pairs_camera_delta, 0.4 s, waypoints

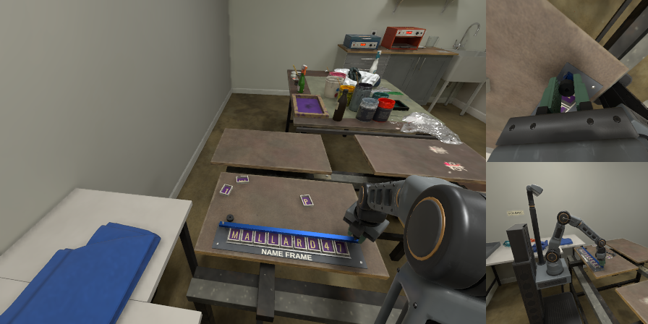R 361 225 646, 13 72 68, 59 49 -64, 24. Base. Head 9 37. Camera 628, 0 -79 -61

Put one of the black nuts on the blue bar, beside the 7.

position x=+0 y=+3 z=+2 grip=-4 | head pan=-0.1 tilt=+0.1
